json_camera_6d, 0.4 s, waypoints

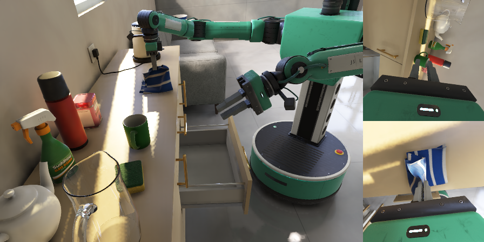R -125 -253 1115, 7 82 56, -6 -56 83, 3. L 115 -26 655, -84 51 16, -50 -66 -55, 20. Camera 1318, -7 -82 -56
{"right": {"position": [-0.125, -0.253, 1.115], "rotation": [-0.996, 0.087, -0.011, -0.057, -0.560, 0.827], "gripper": 0.003}, "left": {"position": [0.115, -0.026, 0.655], "rotation": [0.180, 0.547, -0.817, -0.505, -0.662, -0.554], "gripper": 0.020}}

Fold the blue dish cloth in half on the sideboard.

{"right": {"position": [-0.128, -0.239, 1.175], "rotation": [-0.996, 0.086, -0.010, -0.057, -0.560, 0.827], "gripper": 0.000}, "left": {"position": [0.115, -0.027, 0.655], "rotation": [0.180, 0.547, -0.817, -0.505, -0.662, -0.554], "gripper": 0.020}}
